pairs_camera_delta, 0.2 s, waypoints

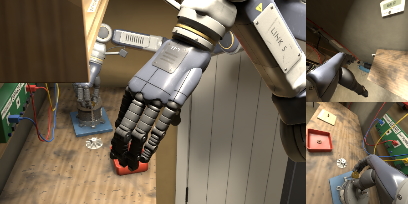R -211 4 1451, 2 87 49, -49 43 -75, 19, tips 15 27 125, 24 60 126, 6 62 126, -10 40 66, -21 39 59. L -6 45 592, -7 84 53, 66 -36 66, 96, tips 15 12 123, 21 -106 124, 4 -106 125, -13 -107 122, -28 -104 102. Base. Camera 1678, 0 -88 -48

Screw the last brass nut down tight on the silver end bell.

R: position x=+1 y=+0 z=+0 rotation rx=+0.1 ry=+23.4 rz=+13.4 grip=-17 thumb thumb_x=+1 thumb_y=+13 thumb_z=-3 index index_x=-1 index_y=-4 index_z=-2 middle middle_x=-1 middle_y=-8 middle_z=-3 ring ring_x=+0 ring_y=+0 ring_z=-3 little little_x=+1 little_y=+1 little_z=-2 | L: position x=+0 y=+0 z=+0 rotation rx=+0.0 ry=+0.0 rz=+0.0 | base forward=+0 left=+0 turn_left=+0.0
